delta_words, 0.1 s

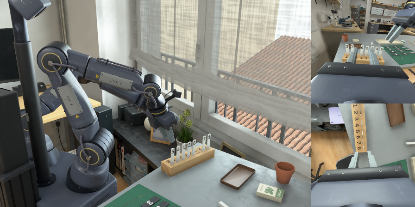R 44 503 984, 27 94 21, 60 0 -80, 26. L 72 511 1165, 60 8 -80, -80 -1 -60, 34. Camera 664, 0 35 94, 100 0 0

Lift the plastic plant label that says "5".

R right 1 down 5 away 1 tipaway 0 L right 4 near 3 tipaway 0
